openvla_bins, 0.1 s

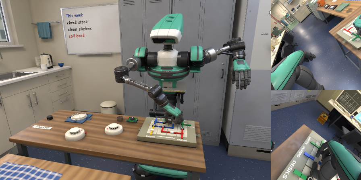R 213 195 973, 2 95 31, 97 6 -24, 7, tips 17 32 106, 18 62 107, 7 45 63, -10 42 56, -22 42 51. L 554 -32 958, 4 96 27, 27 -27 92, 96, tips 15 12 123, 21 -106 124, 4 -106 125, -13 -107 122, -28 -104 102. Base. Camera 1287, -3 -96 -28

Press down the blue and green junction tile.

128 128 128 128 128 128 48 128 126 127 128 130 128 128 127 131 129 126 129 128 128 128 128 128 128 128 128 128 255 128 128 128 128 128 128 128 128 128 128 128 128 128 128 128 128 128 128
